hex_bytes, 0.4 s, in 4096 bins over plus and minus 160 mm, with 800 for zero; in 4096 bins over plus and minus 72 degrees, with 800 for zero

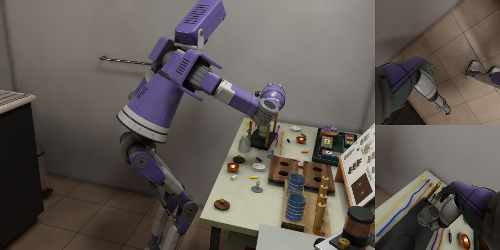R 457 633 1760, -1 100 1, 21 0 98, 65, tips 15 7 125, 23 87 126, 6 87 125, -10 40 66. L -199 1027 1923, -25 59 -76, -7 -80 -60, 96, tips 15 12 123, 21 -106 124, 4 -106 125, -13 -107 122. Base. Camera 1512, 2 37 93, 100 -5 0

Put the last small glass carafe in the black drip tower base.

9A754F74980180165C50B800800800800800800800800800800800800800800800800800800000800800800800800800800800800800800800800800800
